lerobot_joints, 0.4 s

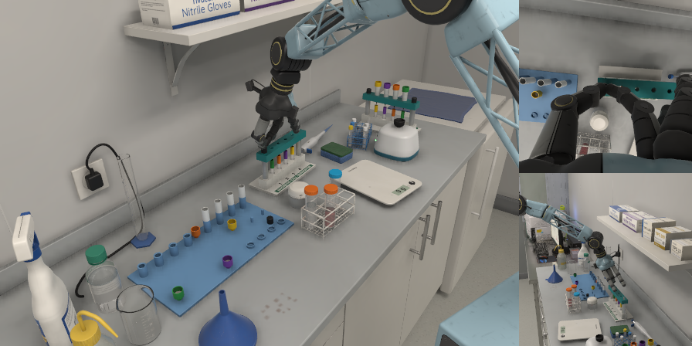R joints -26 32 -24 91 26 41 59, 847 148 1066, 33 12 -94, 37 -93 1, 0, tips 0 -9 175, 30 119 162, 0 9 178, -30 118 163. Torso joints 479. Base. Camera -106 710 1592, 76 -43 -50, -52 -85 -5
{"j1.pos": -26.3, "j2.pos": 32.4, "j3.pos": -24.2, "j4.pos": 90.9, "j5.pos": 26.3, "j6.pos": 41.4, "j7.pos": 58.7, "grip.pos": 0, "thumb_x.pos": 0.0, "thumb_y.pos": -9.3, "thumb_z.pos": 175.1, "index_x.pos": 30.3, "index_y.pos": 118.9, "index_z.pos": 161.8, "middle_x.pos": 0.0, "middle_y.pos": 9.2, "middle_z.pos": 178.0, "ring_x.pos": -30.3, "ring_y.pos": 118.0, "ring_z.pos": 162.9, "t1.pos": 479.4, "forward.pos": 0.0, "left.pos": 0.0, "turn_left.pos": 0.0}

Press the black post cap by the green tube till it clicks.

{"j1.pos": -25.6, "j2.pos": 33.6, "j3.pos": -23.4, "j4.pos": 91.1, "j5.pos": 27.1, "j6.pos": 40.6, "j7.pos": 58.1, "grip.pos": 0, "thumb_x.pos": 0.0, "thumb_y.pos": 15.3, "thumb_z.pos": 160.4, "index_x.pos": 30.3, "index_y.pos": 105.6, "index_z.pos": 170.8, "middle_x.pos": 0.0, "middle_y.pos": -30.1, "middle_z.pos": 151.3, "ring_x.pos": -30.3, "ring_y.pos": 106.0, "ring_z.pos": 171.0, "t1.pos": 478.5, "forward.pos": 0.1, "left.pos": 0.0, "turn_left.pos": 0.0}
